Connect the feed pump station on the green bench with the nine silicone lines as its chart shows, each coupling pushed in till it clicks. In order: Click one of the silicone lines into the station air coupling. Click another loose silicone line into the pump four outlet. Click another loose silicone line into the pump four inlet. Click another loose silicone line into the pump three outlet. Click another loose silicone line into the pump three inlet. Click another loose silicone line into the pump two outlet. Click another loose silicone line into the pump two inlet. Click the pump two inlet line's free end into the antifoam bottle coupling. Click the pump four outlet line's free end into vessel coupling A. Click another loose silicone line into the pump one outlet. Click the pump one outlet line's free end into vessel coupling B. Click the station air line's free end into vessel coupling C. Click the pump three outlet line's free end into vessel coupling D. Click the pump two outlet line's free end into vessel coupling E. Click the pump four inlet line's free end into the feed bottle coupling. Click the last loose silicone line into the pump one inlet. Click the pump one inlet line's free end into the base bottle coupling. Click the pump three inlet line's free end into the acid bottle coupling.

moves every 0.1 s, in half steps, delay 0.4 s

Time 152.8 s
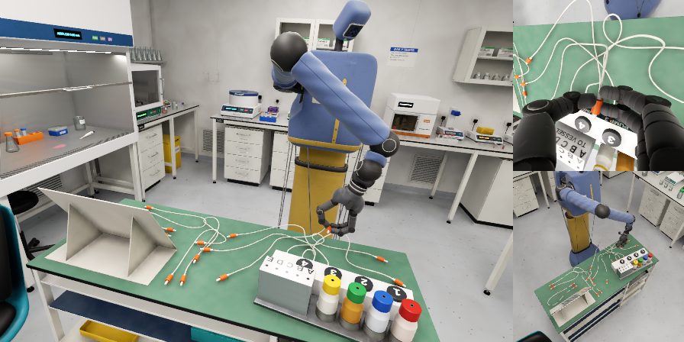C522 R574639463466594508591535476004t500485659i515510660m485513661e528494493

R489534457498500499500
R489516476
R494504491t500516490m500485492
Rt500513493i500490495m500488494
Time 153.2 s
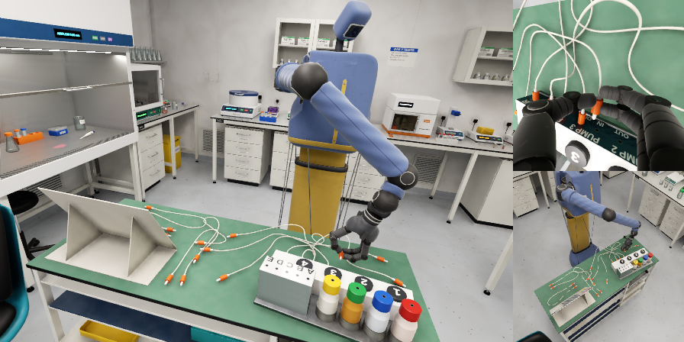C522 R586661452465593514590537479004t500485659i515510660m485513661e545515490

hold
hold
Rt500513492i500490494
hold
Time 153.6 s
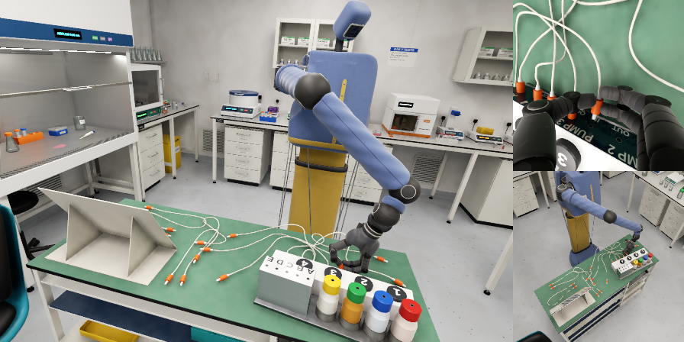C522 R584667445465593514591537479004t500485659i515510660m485513661e548520490

R499496502
R497496501
hold
hold
R501498503
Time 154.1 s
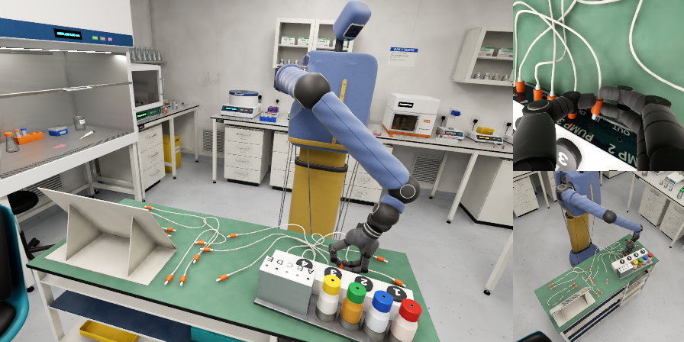C522 R584667445465593513591537479004t500485660i515511661m485513661e548520489

hold
R500498500502500501500
R497498493506500499500
R494498487506500499500
R493498486503500499500
R495500490
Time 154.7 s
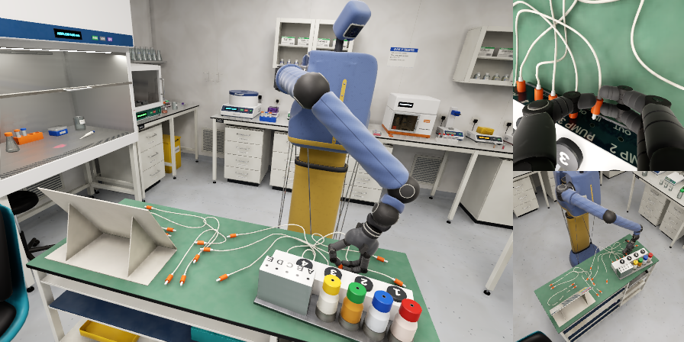C522 R584667445465593513591537479004t500485660i515511661m485513661e547520489

R495498492
R495498492
R495496492
R497498493i500489494m500487494
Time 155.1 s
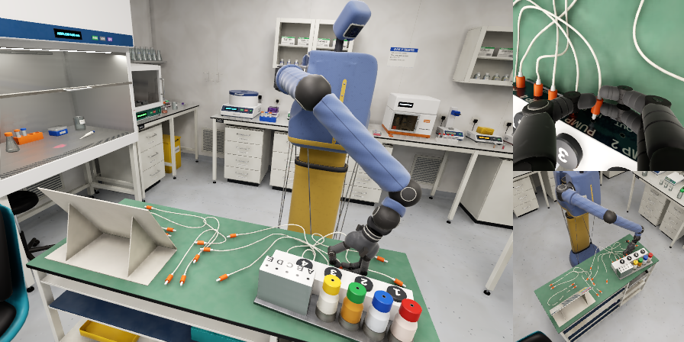C522 R582667442466593516591537480004t500485660i515511661m485513661e549522490

Rt500515491i500488493m500486493
Rt500516489i500487492m500485492
Rt500517488i500486491m500484491
hold
